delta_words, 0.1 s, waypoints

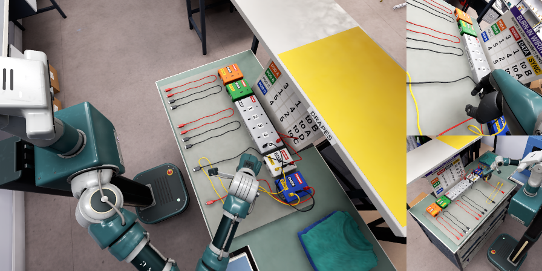R 119 762 167, 5 100 -2, 37 0 93, 11, tips 15 28 124, 15 65 126, 6 44 74, -10 40 66, -21 39 59. Base. Camera 1723, -5 92 38, 100 5 0

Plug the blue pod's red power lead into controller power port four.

R left 30 down 10 near 50 tipaway 4 ccw 16 tipleft 18 close 1t500500500i500500500m500500500l500500500 B500500500
